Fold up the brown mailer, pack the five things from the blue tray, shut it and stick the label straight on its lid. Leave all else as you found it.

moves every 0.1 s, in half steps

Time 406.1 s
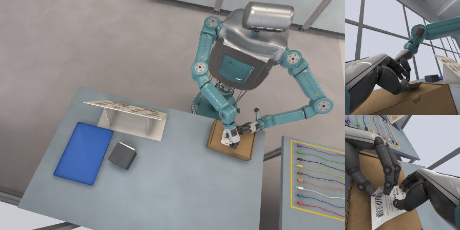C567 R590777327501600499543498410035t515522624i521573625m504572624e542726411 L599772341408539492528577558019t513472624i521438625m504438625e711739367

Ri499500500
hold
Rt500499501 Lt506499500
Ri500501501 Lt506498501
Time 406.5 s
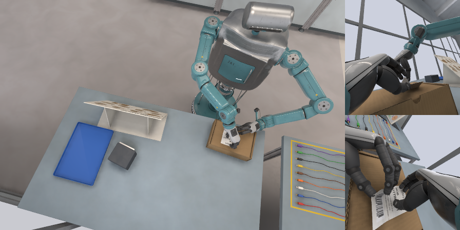C567 R590777327501600499543498410035t515522624i521573625m504572624e542726411 L599772341408539492528577558019t515472624i521438625m504438625e711739367

Rt500498501 L501500504
L507500516
Ri500501500 L513500527t505498500
L517500536
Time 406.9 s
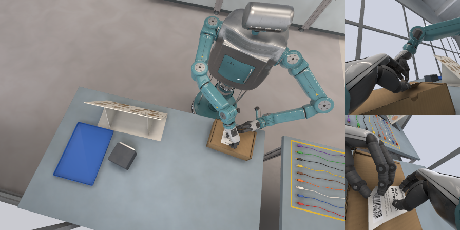C567 R590777327501600499543499410037t517520625i521572625m504572625e542726411 L601772344408539492527577558018t513471625i521438625m504438625e712739368

L519498539t508501500i500497500m500497500
L521498535t504506499i500493500m500493500
L523496525t497505499
L533486517t496503500
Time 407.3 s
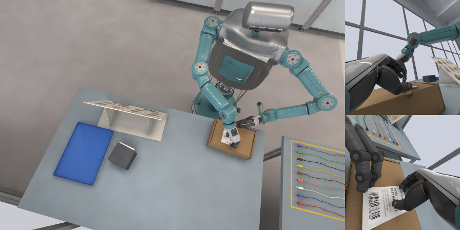C567 R590777327501600499543499410037t517520625i521572625m504572624e542726411 L606771351408539492527577558028t517475624i522432625m504431625e717738371

L545474509t497501500
L553468503
L549470500
L529482498
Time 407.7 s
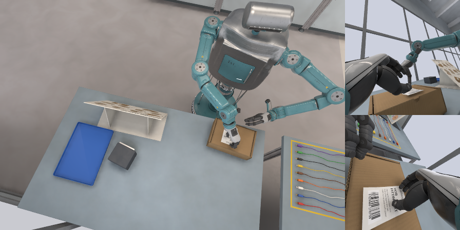C567 R590777327501600499543499410037t517520625i521572625m504572624e542726411 L616765353408539492528577558029t516475624i522431625m504431625e725729377

hold
L499500496
hold
R494516501 L505500497t500503500i500496500m500497500
